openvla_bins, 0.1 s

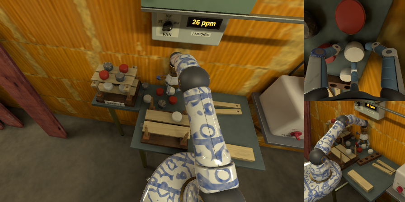R 128 -72 941, 0 58 82, 50 -71 50, 60, tips 0 -37 147, 33 19 146, -33 19 147. Base. Head 18 55. Camera 1556, 0 -57 -82

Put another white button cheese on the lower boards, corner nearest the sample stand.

128 128 128 128 128 128 90 128 129 128 128 128 128 129 127 128 128 128 128 128 128
